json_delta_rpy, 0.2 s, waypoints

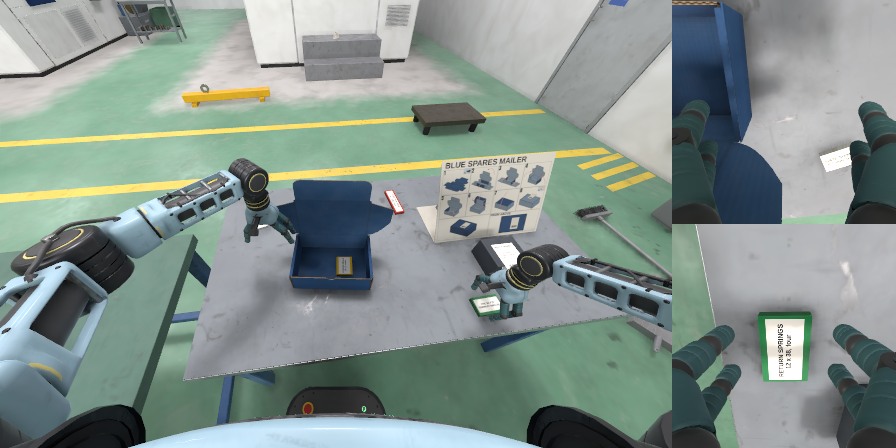R 380 -450 58, 0 0 -100, 99 15 0, 76, tips 19 -46 131, 19 46 131, -19 46 131, -19 -46 131. L 543 200 161, 0 0 -100, 3 100 0, 112, tips 19 66 131, 19 -66 131, -19 -66 131, -19 67 131. Base. Head 0 50. Camera 131 -1 706, 64 0 -77, 0 -100 0

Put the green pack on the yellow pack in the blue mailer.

{"right": {"position": {"x": 3.6, "y": -16.5, "z": -26.2}, "grip": 0.63, "thumb": {"thumb_x": 0.0, "thumb_y": 3.9, "thumb_z": 0.0}, "index": {"index_x": 0.0, "index_y": -3.8, "index_z": 0.0}, "middle": {"middle_x": 0.0, "middle_y": -4.5, "middle_z": 0.0}, "ring": {"ring_x": 0.0, "ring_y": 4.0, "ring_z": 0.0}}, "left": {"position": {"x": 0.2, "y": 0.1, "z": -0.1}, "thumb": {"thumb_x": 0.0, "thumb_y": -1.1, "thumb_z": -0.1}, "index": {"index_x": 0.0, "index_y": 0.0, "index_z": 0.3}, "middle": {"middle_x": 0.0, "middle_y": 0.0, "middle_z": 0.3}, "ring": {"ring_x": 0.0, "ring_y": 0.0, "ring_z": 0.3}}, "base": {"forward": -0.6, "left": -0.4, "turn_left": 0.0}}
